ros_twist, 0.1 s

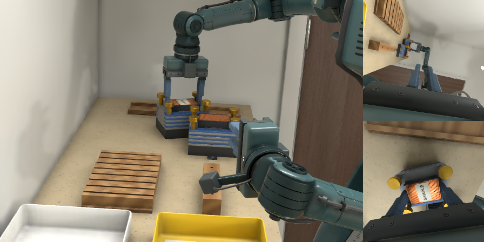R 405 -411 85, 2 0 -100, -99 -15 -2, 77. L 413 212 218, 9 -100 1, 1 1 100, 17. Base. Camera 646 1118 553, -15 -94 -32, -99 14 5

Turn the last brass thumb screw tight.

right_twist: {linear: {x: -0.107, y: -0.018, z: -0.001}, angular: {x: -0.03, y: -0.02, z: -0.37}}
right_gripper: {position: 0.060}
left_twist: {linear: {x: 0.000, y: 0.000, z: 0.000}, angular: {x: 0.00, y: 0.00, z: 0.00}}
left_gripper: {position: 0.017}
cmd_vel: {linear: {x: 0.000, y: 0.000}, angular: {z: 0.00}}
